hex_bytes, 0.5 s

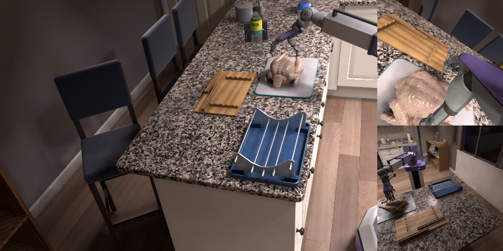R 356 908 1737, -6 99 -13, -88 0 47, 93, tips 15 -22 116, 21 115 111, 4 118 116, -12 117 112, -29 113 90. Base. Camera 1072, -9 59 80, 99 16 0

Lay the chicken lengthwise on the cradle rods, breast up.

7AD803A72800800800000800800800800800800800800800800800800800800800800800800
